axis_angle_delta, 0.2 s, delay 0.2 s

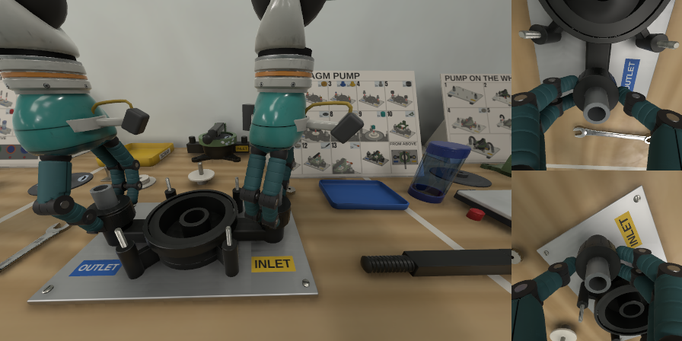R 404 -26 66, 1 1 -100, -90 43 0, 41, tips 0 -29 145, 12 29 146, -12 29 146. L 397 207 65, 0 -2 -100, -100 -4 0, 41, tips 0 30 145, 12 -28 146, -12 -28 146. Base. Head 0 25. Camera 200 0 214, 91 0 -42, 0 -100 0

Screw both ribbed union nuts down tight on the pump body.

right position: 0.0 0.0 0.0; rotation: 0.01 0.01 -1.00 7.2; gripper: 2.6; thumb: 0.0 2.1 -0.7; index: 0.0 -1.5 -0.4; middle: 0.0 -1.5 -0.4
left position: 0.0 0.0 0.0; rotation: 0.00 -0.01 -1.00 7.2; gripper: 2.6; thumb: 0.0 -2.0 -0.6; index: 0.0 1.5 -0.4; middle: 0.0 1.6 -0.4
base: 0.0 0.0 0.0
head: 0.1 0.0
